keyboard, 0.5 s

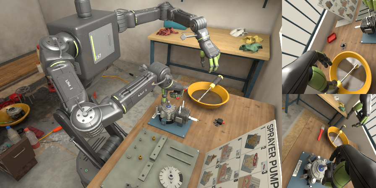R 122 524 652, 0 100 -1, 70 1 71, 15, tips 17 26 106, 17 68 108, 6 44 74, -10 40 66, -22 39 59. L 339 460 840, 16 99 6, -39 1 92, 44, tips 15 -17 125, 24 -75 125, 6 -77 125, -10 -40 66, -22 -39 60. Base. Camera 1476, -1 60 80, 100 2 0

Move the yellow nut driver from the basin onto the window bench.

L> d47 f66 w22 i4 q16 l6 x4 thumb -1 -1 0 index 0 -1 0 middle 0 4 0 ring 0 0 1 little 1 0 0
